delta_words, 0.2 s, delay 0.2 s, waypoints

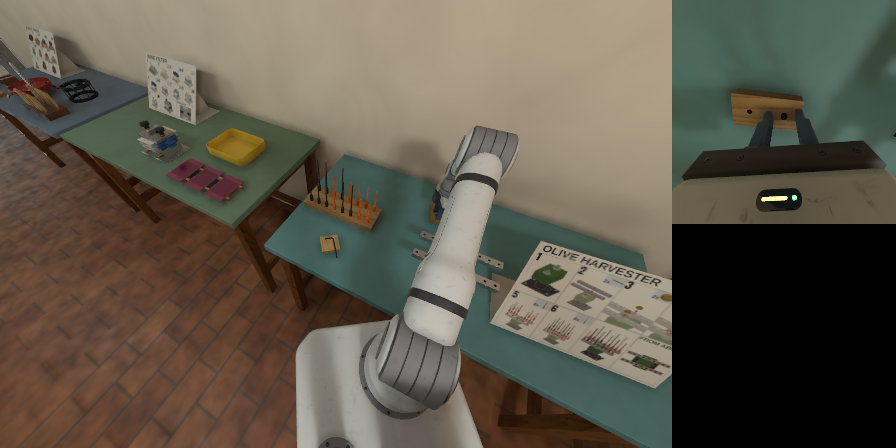R 420 770 661, 1 100 0, -3 0 -100, 32. Base. Camera 808, 0 79 62, 100 0 0

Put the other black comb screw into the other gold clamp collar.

R down 2 tipaway 0 close 32 B499500500
